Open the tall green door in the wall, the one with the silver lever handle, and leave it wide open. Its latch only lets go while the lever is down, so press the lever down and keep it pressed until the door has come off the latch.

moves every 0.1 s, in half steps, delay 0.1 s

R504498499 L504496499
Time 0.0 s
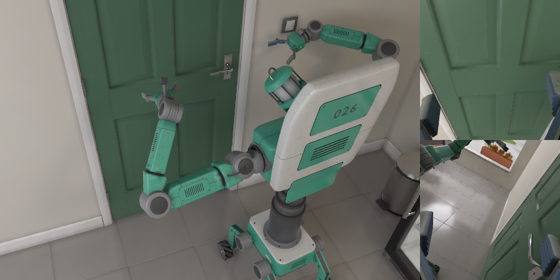C544 R584774676419528449443482580116e707769673 L456771602473524593593482532116e458822498

B497500499
B488499496
B475498491
B463497486
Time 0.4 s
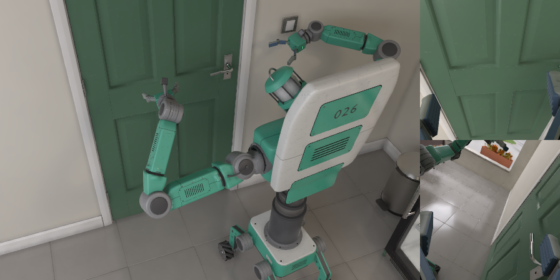C544 R586774674418528449444483581116e708769671 L457771601474524593593482531116e459822497

B453497483
B444497480
B437496477
B433496476
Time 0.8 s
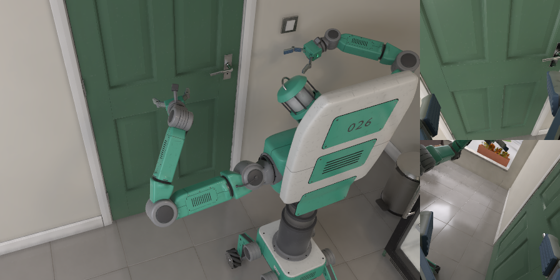C544 R602774657416528454448482584116e722769650 L470771591479524595595482526116e465822488

B432496476
B433496476
B436496476
B442497478
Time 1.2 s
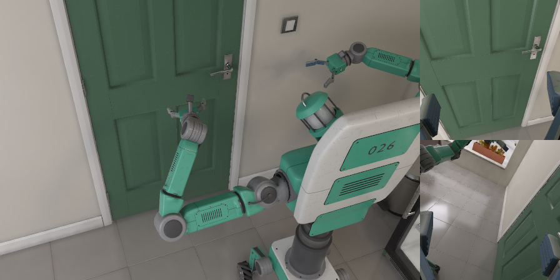C544 R622774632413528460454482587116e741769617 L486771575485524596596482519116e473822473

B450497482
B460497486
B471498489
B484499493
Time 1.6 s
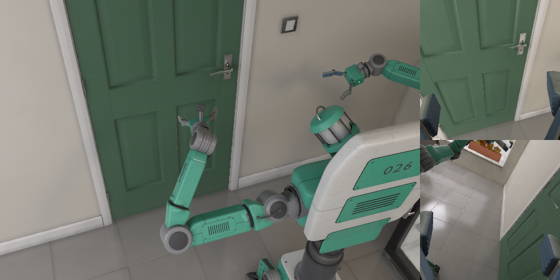C544 R635774614411528464459482589116e754769591 L496771564490524597597482515116e478822462

hold
hold
hold
hold
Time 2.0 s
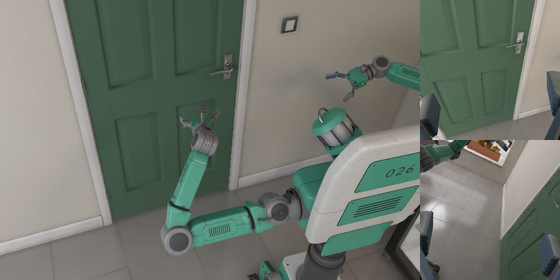C544 R636774612411528465459482590116e757769586 L497771563491524597597482514116e479822460

hold
hold
hold
L508504516500500509500
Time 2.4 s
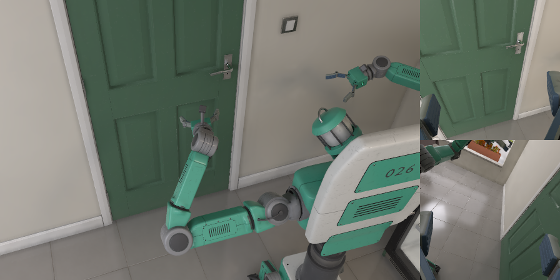C544 R636774612411528465459482590116e757769586 L497771563491524597597482514116e479822460

L512512539500500518492
L520524568500500527500
L527532585498500532483
L531536594500500536500
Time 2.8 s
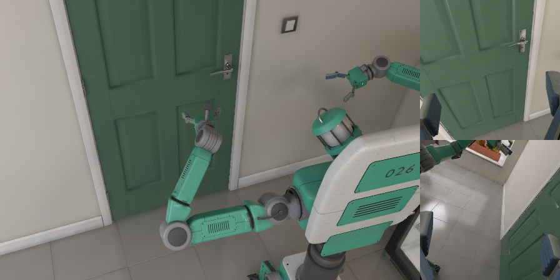C544 R637774612411528465459482590116e757769586 L500775573488523597599496514108e478819463

L533538593500500536490
L533540593500500536500
L533540593500500536489
L535538594501500533500
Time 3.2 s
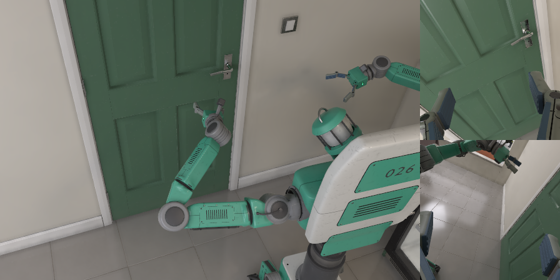C544 R637774612411528465459482590116e757769586 L506784593482519597597521514085e476810473

L535538594500500531491
L535540594500500531500
L533540593500500531495
L533538593501498529500e511476604
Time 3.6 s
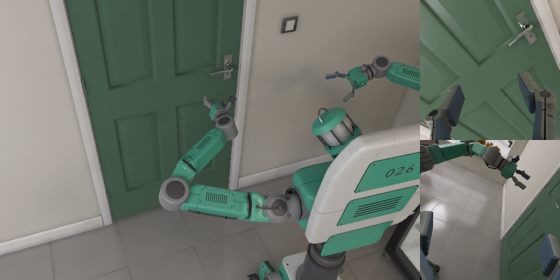C544 R637774612411528465459482590116e757769586 L513793613479515597590542513065e476800490

L531538594501498529500
L532538596501500529500
L529536595500500527500
L527534596500500527500
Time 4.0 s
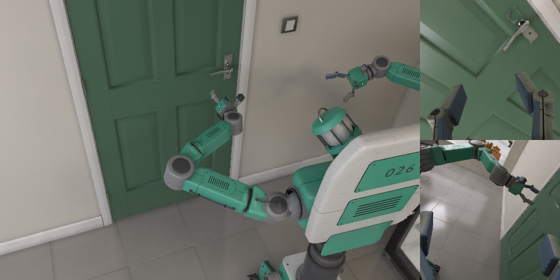C544 R637774612411528465459482590116e757768586 L519801632476510596579560514064e480795511

L524534598500500527500
L520532599501500524500
L518530600501498524500
L514526600500498522500
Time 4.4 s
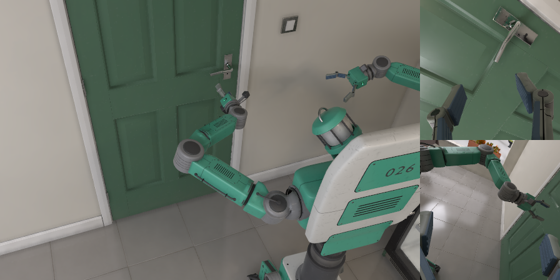C544 R637774612411528465459482590116e757768586 L524809653474505596567573514064e488794530

L509524600500500522500
L504518589501500520500
L500512576499500516500
L498506559499500512500
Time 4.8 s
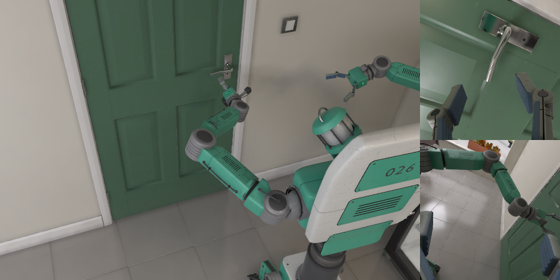C544 R637774612411528465459482590116e757768586 L527815673473502596555582514064e498796547

L495502545500500509500
L496500524
hold
hold
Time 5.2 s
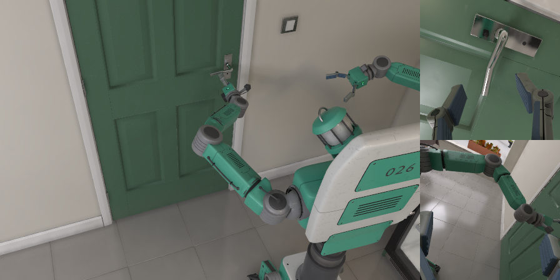C544 R637774612411528465459482590116e757768586 L526816682473501596551585514064e505798554

hold
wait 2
L498494496
L497492495
hold
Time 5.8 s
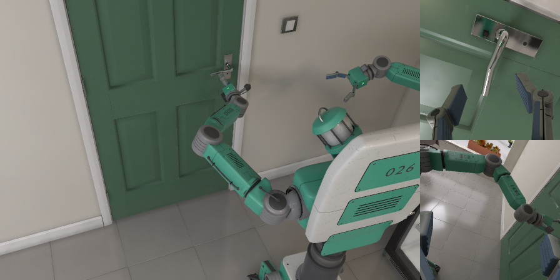C544 R637774612411527465459482590116e757768586 L526816682473501596551585514064e505798554

hold
hold
L485500514501498502493
L469502533501496502483
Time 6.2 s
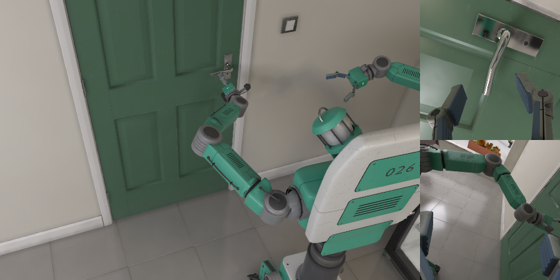C544 R637774612411527465459482590116e757768586 L526815681473500596551585514064e504797554

L468502552500496500500
L476498559
L485498550
L488496535
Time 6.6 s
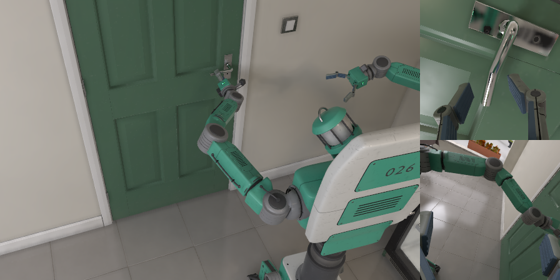C544 R637774612411528465459482590116e757768586 L520816693471500596550585515047e510800559

L493496517
L496496506502500499460
L499498498503500496460
L499500498503500496460
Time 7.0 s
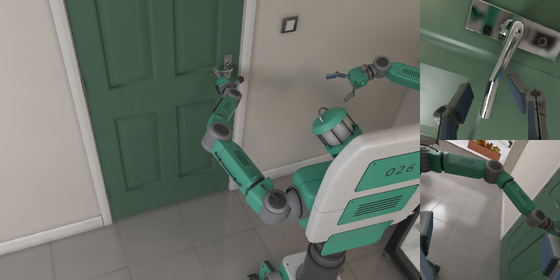C544 R637774612411527465459482590116e757768586 L519816697471500596551585515047e514802563

L498498496501500497500
L498498496500500500460
L500494496
hold
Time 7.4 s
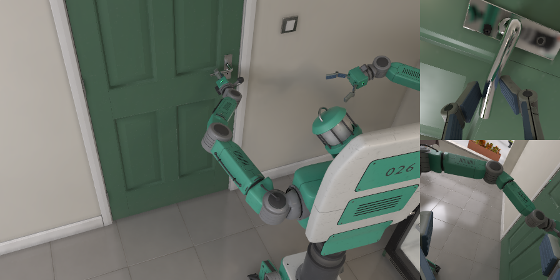C544 R637774612411527465459482590116e757768585 L519817697471500596551585515025e514802563

L500490496502500495500
hold
hold
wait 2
L500488496
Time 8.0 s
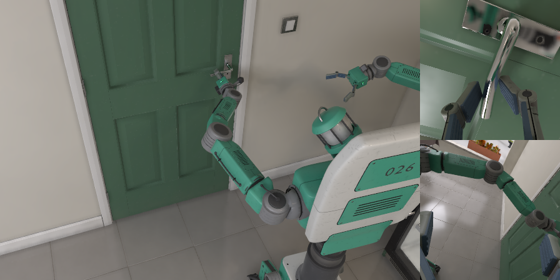C544 R637774612411527465459482590116e757768585 L519817697471500596550585515025e514802563

L502486495
hold
L502486495
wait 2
Le500522504
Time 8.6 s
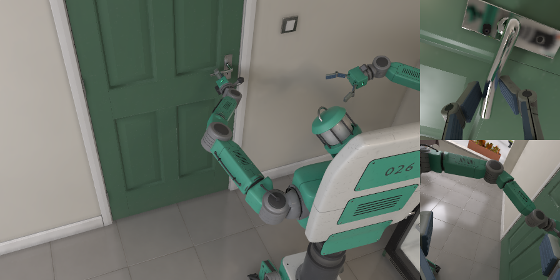C544 R637774612411528465459482590116e757768585 L519817697471501596549586514025e514801563

Le495540503
Le495548503
Le496554506
Le498556505
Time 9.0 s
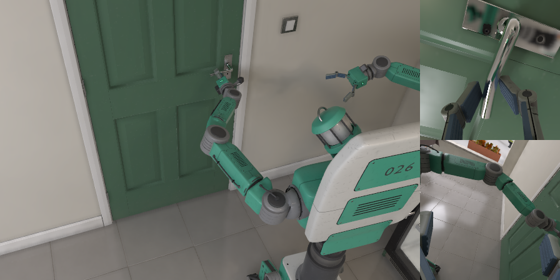C544 R637774612411528465459482590116e757769585 L519817697471501596549586514025e513806562

Le501550502
Le504550504
Re496504504 Le507552505
L502490495506500486500e509548505
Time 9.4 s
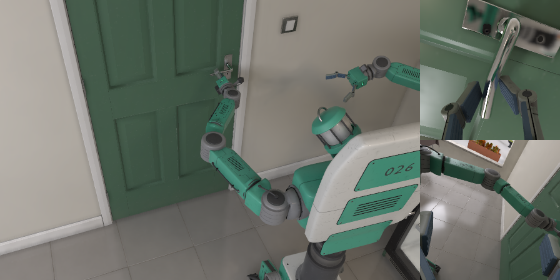C544 R637774612411528465459482590116e757769585 L519817697471501596549586514025e511815562

L502496495510500479500
L502502495514500471500
L504508496515500463500
L504512496517500458500
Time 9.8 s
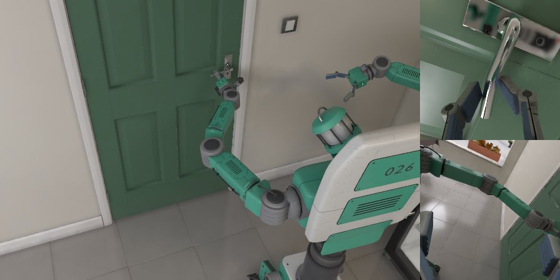C544 R637774612411528465459482590116e757769585 L519818697471499596555582517025e512823562

L507514496516500456500
L508514498516500456500
L511514499516500456500
L511514499516500456500
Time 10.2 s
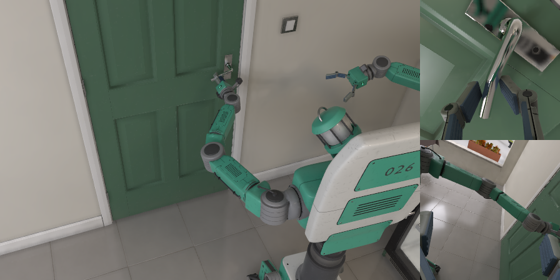C544 R637774612411528465459482590116e757769585 L519823697471497596573564524025e513830563

L513514500516500456500
L513512500515500459500
L513510500514502464500
L514506497512502470500
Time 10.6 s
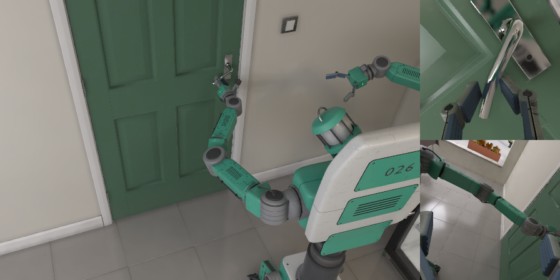C544 R637774612411528465459482590116e757769585 L521827698470496595586542529026e517836563

L513500491507502479500
L513496480504504485500
L514494469504506489500e484520481
L516494456505508491500
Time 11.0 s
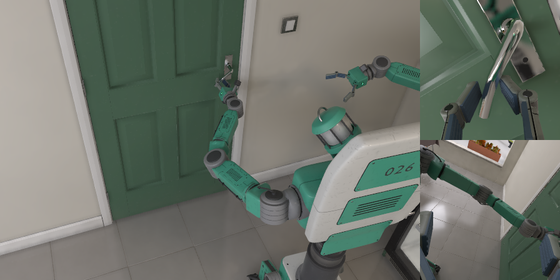C544 R637774612411528465459482590116e757769585 L523829696470495595590532530026e517839563

L519494444503510492500
L517490436500512496500
L515486428497514504500
L512480420495516513500
